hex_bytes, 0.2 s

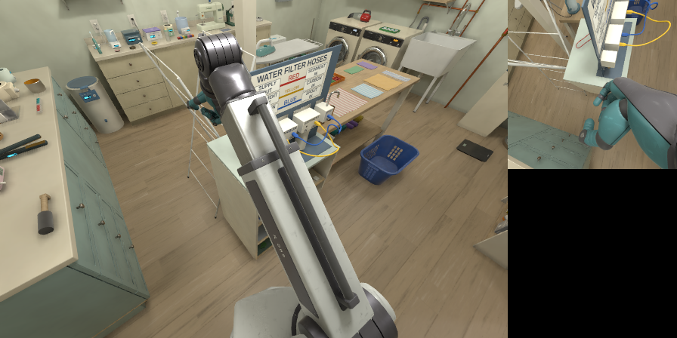R -156 322 504, -78 60 19, 61 65 46, 12, tips 17 26 104, 18 70 105, 6 37 87, -9 31 78, -18 32 70. Base. Head 0 49. Camera 1682, 0 75 66, 100 0 0

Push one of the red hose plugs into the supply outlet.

807801810800800800DD480080080080080080080080080080080080080080080087B96D779800800
